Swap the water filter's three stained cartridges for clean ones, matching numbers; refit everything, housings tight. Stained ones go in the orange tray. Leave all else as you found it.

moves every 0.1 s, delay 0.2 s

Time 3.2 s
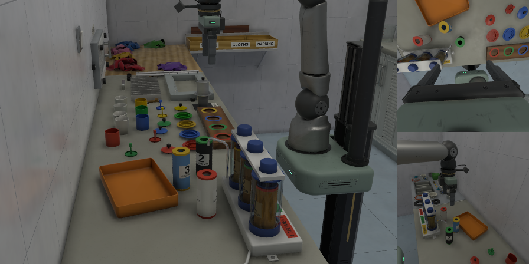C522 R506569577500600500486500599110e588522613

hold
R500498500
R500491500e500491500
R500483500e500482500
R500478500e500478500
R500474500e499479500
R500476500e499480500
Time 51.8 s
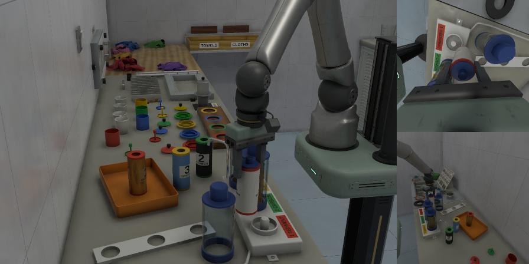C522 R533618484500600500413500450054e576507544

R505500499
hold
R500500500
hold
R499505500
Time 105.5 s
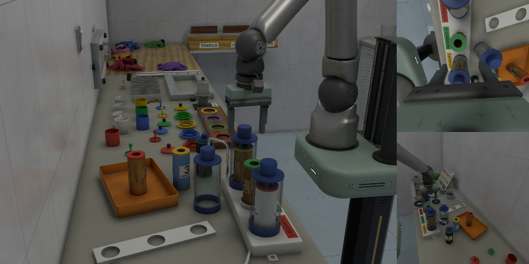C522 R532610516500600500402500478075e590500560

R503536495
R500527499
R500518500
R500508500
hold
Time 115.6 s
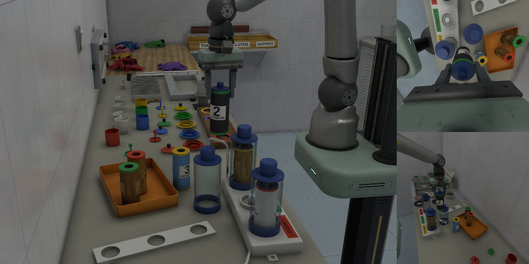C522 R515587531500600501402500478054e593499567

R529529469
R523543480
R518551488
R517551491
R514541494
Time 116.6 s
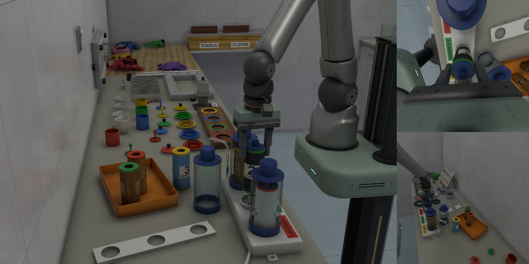C522 R535619511500600500402500478054e585501558

R500500500
R500505500
R499512500
R499515499
R500515500e493504490
R500515500
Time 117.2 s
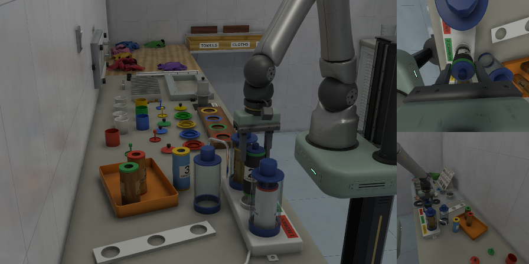C522 R535621511500600500402500478054e583502557

R500516500
R499517500
R500517500
R500512500
hold
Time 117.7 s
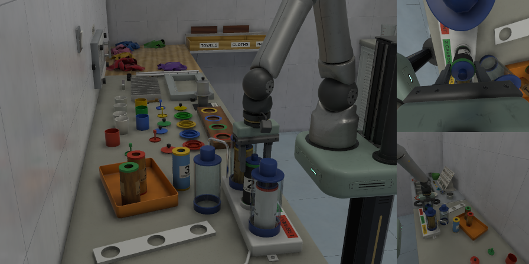C522 R535630511501600500402501478054e578504552

R500506500
R500503500
R500502500
hold
hold
R500500500500500500500
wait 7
R500500500500500500517
hold
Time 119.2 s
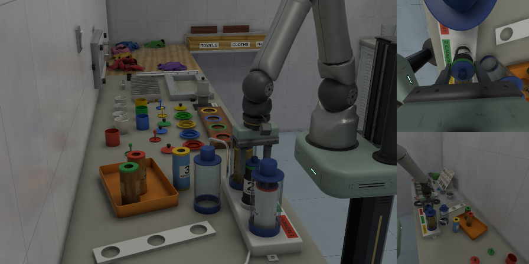C522 R535630511501600500402501478054e578504552

hold
hold
R500499500
R500493500500500501500
R500485499
R500472500
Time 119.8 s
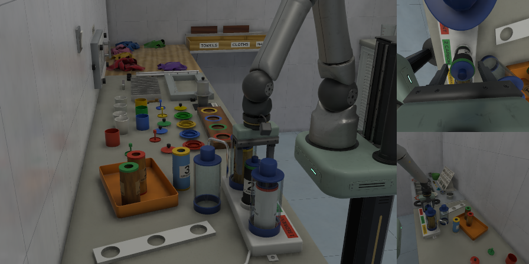C522 R535630511501600500402501478071e579504552

R498462500
R491463503
R481471507
R466482513
R455491517
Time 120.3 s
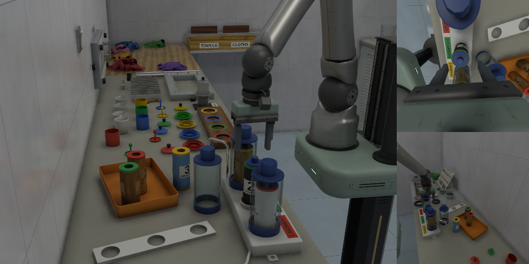C522 R531612512500600500402500478071e587501560

R451500519
R454506517
R466508513
R477507509
R489504505
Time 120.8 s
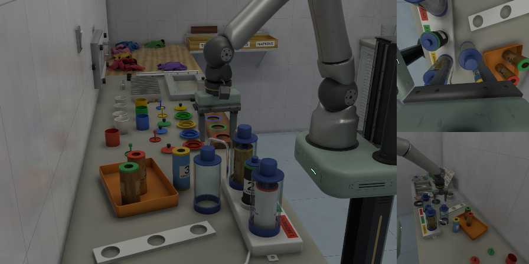C522 R507611521500600500402500478071e574504557

hold
R500500500
hold
R500502500
R500510499
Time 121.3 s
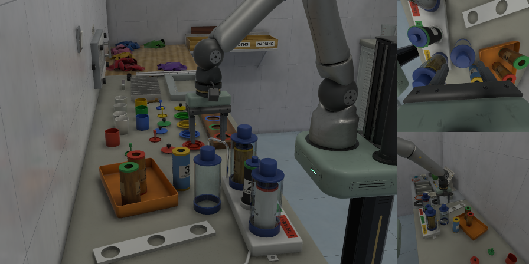C522 R504612522500600500402500478071e572505557

R500520499
R500526499
R500525500
R500516500
R500506500
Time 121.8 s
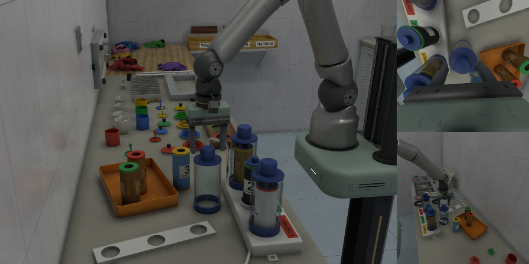C522 R504623522500600500402500478071e567508554

hold
hold
R500499500500500500461
hold
hold
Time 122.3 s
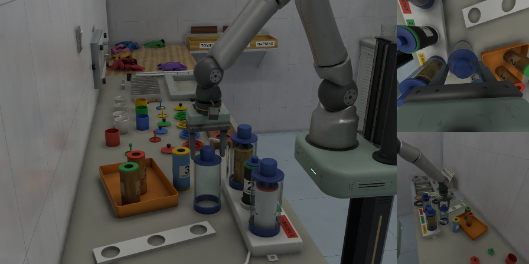C522 R504624522500600500402500478071e566508554

hold
R500499500
R500491500
R500480500
R501464500500499500500
R502450499500498500500
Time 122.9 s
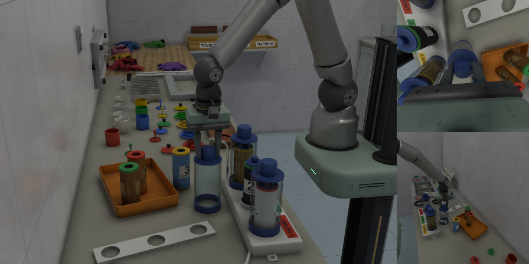C522 R504623522500600500402500478041e567508555

R503443498500497500500
R505442498500496500500
R509443497500491500500
R515447495500485500500
R526455490500473500500
